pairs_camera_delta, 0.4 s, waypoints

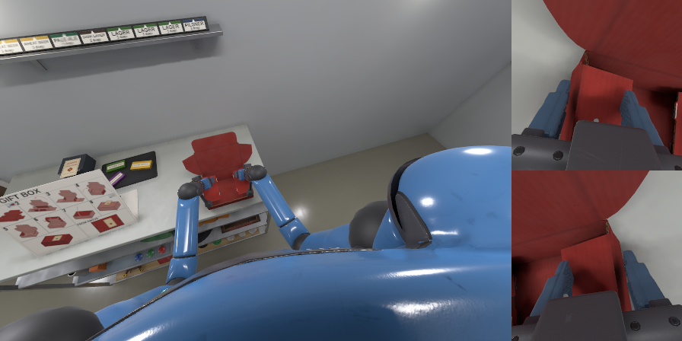R -67 15 894, -33 0 94, 93 -15 32, 63. L -251 61 861, -1 -10 100, 93 -37 -3, 63. Base. Head -17 58. Camera 846, 0 -53 -85

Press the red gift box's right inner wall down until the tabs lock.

R: position x=-2 y=+10 z=+17 rotation rx=+2.7 ry=+8.9 rz=-5.5 grip=-1 | L: position x=+0 y=+12 z=+18 rotation rx=-4.3 ry=-10.0 rz=+6.4 grip=-1 | base forward=+0 left=+0 turn_left=+0.0
